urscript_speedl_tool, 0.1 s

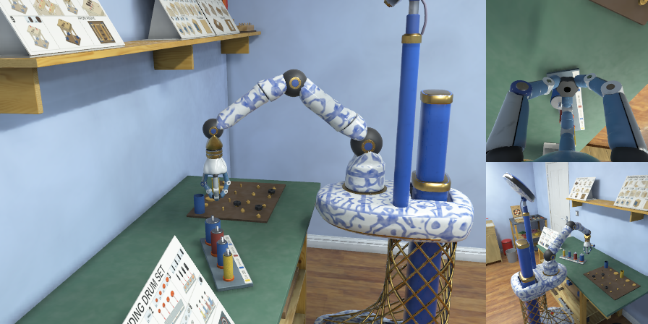R -115 613 1670, 0 100 0, 90 0 -44, 23, tips 0 -19 146, 18 10 146, -16 10 146. Base. Camera 772, -1 28 96, 100 3 0

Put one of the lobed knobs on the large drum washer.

speedl(in_tool([-0.207, 0.043, -0.007, 0.00, 0.04, -0.70]), a=5)
rq_move(240)
set_thumb([0.000, 0.000, 0.000])
set_index([0.000, 0.000, 0.000])
set_middle([0.000, 0.000, 0.000])
set_base([0.000, 0.000, 0.00])
